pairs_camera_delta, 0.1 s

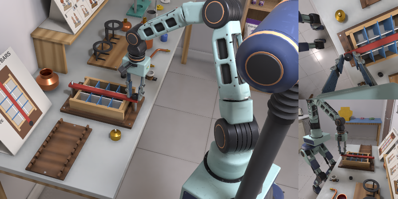R -59 -23 1428, -6 74 66, -92 -30 25, 35. Base. Camera 1807, 6 -74 -67

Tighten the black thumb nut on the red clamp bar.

position x=+0 y=+0 z=+0 rotation rx=+0.2 ry=-2.4 rz=-2.2
